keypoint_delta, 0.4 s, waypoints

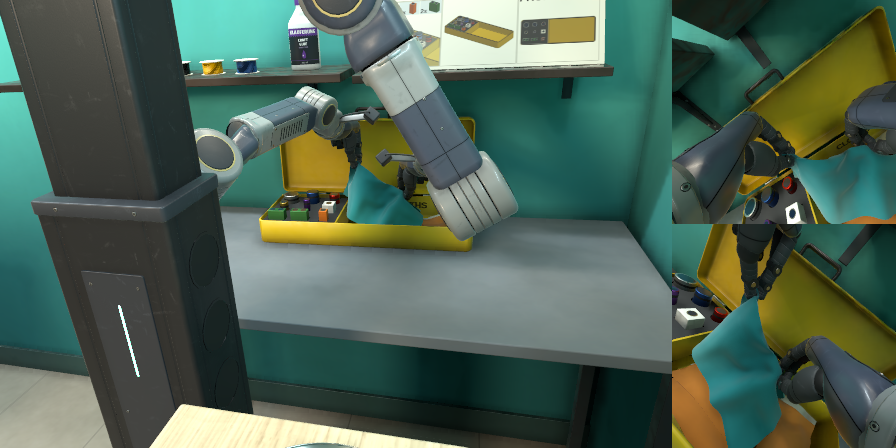R 140 393 1070, -9 94 33, -9 -34 94, 0, tips 15 45 122, 23 56 125, 6 52 123, -10 43 56, -22 42 51. L 25 312 1106, 15 94 32, -27 35 -90, 0, tips 14 -38 126, 23 -50 126, 8 -51 127, -10 -43 56, -22 -42 51. Base. Camera 480, -2 39 92, 100 6 0

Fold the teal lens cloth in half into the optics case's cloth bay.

R517477485493500496493501496t502509496i499494497m500498499r500500500l500500500 L504494484502501495503502495t502478492i498510496m498510495r500500500l500500500 B500500500
